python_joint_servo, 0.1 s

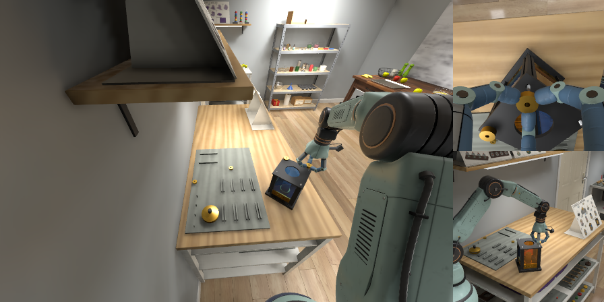R joints 23 29 87 2 59 -170, 501 -213 191, 0 0 -100, -82 57 0, 20, tips 0 -19 132, 15 8 132, -15 9 132. Torso joints 312. Base. Head -5 41. Camera 53 204 712, 75 -6 -66, -8 -100 0
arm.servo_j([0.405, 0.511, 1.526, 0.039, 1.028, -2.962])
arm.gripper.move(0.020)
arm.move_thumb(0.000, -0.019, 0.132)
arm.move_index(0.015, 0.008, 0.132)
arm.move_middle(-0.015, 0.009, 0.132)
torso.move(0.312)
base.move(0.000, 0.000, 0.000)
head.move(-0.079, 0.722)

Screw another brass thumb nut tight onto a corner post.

arm.servo_j([0.414, 0.519, 1.529, 0.043, 1.018, -2.973])
arm.gripper.move(0.005)
arm.move_thumb(0.000, -0.013, 0.128)
arm.move_index(0.006, 0.003, 0.126)
arm.move_middle(-0.006, 0.003, 0.126)
